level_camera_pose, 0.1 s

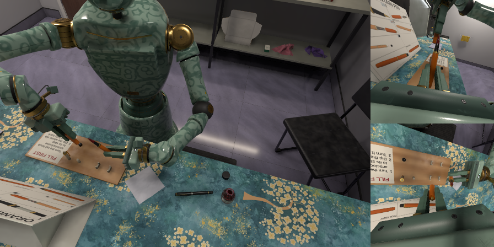R -370 618 420, 35 94 -6, 93 -34 11, 14. L -258 698 411, -99 9 9, 10 2 100, 13. Base. Camera 1563, 2 79 61, 100 -3 0
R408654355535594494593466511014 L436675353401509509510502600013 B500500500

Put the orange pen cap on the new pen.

R411645355551586493579458545000 L436675353401509509509502600001
